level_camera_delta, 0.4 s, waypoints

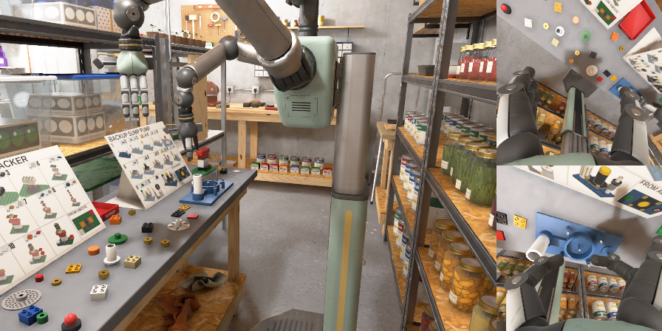R -226 344 1450, 8 99 6, -11 -5 99, 38, tips 0 -32 133, 23 103 129, 0 24 129, -23 101 131. L -303 105 1008, 0 100 0, -30 0 95, 126, tips 0 76 145, 23 -74 147, 0 -74 147, -23 -74 147. Base. Camera 502, 0 25 97, 100 -1 0

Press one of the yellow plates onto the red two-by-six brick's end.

R498520404501438497505t500501496i500501500m500506502r500501499 L500500500 B500500500
